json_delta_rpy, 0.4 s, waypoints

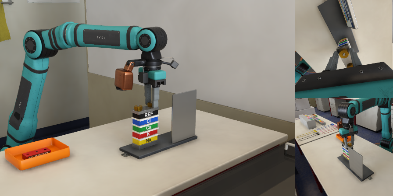R 823 -63 168, 0 0 -100, 86 -50 0, 36. Camera 1417 -1216 521, -45 86 -25, 88 47 0

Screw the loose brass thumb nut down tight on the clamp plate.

{"arm": {"position": {"x": -0.1, "y": -0.7, "z": -0.3}, "rotation": {"roll": 0.0, "pitch": -0.2, "yaw": 60.4}}}
